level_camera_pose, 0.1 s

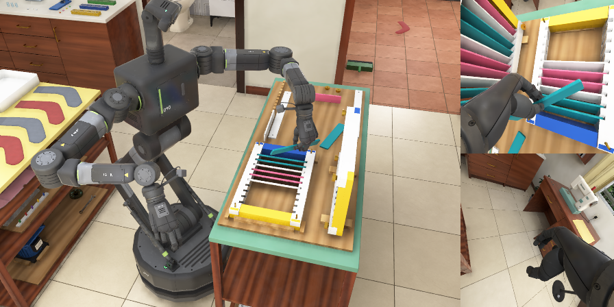R -212 1031 866, 0 100 0, 46 0 -89, 50, tips 15 14 124, 24 79 126, 6 80 126, -10 40 66, -21 39 59. L 232 1022 1312, -20 91 37, -37 -42 83, 2, tips 15 -37 125, 24 -53 126, 6 -55 125, -10 -43 56, -22 -42 51. Base. Camera 1171, -2 63 78, 100 3 0
R447758467500600500546500411050t500500500i500500500m500500500r500500500l500500500 L558755578480591537463458583002t500500500i500500500m500500500r500500500l500500500 B500500500

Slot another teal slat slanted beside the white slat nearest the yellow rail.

L550756568483587546477451584000t504482494i498511496m499508496l501500500
